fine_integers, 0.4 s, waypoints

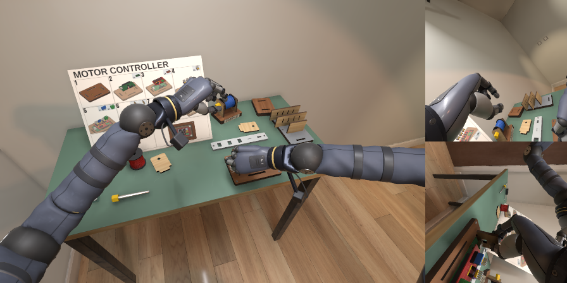R 506 -187 61, 77 7 -63, -7 100 2, 1, tips 15 38 124, 24 53 126, 6 53 125, -10 43 56, -22 42 51. L 563 -146 242, 35 -68 -65, -29 57 -76, 5, tips 15 -32 124, 15 -62 126, 6 -44 74, -10 -40 66, -21 -39 60. Base. Head -14 46. Camera 129 -19 559, 68 -16 -71, -23 -97 0
50573,-18710,6118,-742,22507,610,75,1504,3759,12408,2400,5344,12570,586,5324,12543,-1011,4339,5574,-2193,4189,5102,56318,-14606,24169,-6288,26102,-12115,514,1469,-3248,12448,1544,-6151,12570,638,-4373,7401,-981,-4035,6632,-2119,-3939,5996,0,0,0,-2360,7961

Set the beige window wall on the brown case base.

50598,-18737,5504,-737,22509,608,0,1654,4609,12158,2250,4795,12370,586,4924,12343,-1023,4367,5554,-2155,4188,5102,56308,-14609,24176,-6287,26102,-12115,549,1464,-3240,12448,1533,-6133,12564,630,-4293,7390,-984,-4035,6654,-2095,-3945,6006,-4,-3,0,-2356,7961
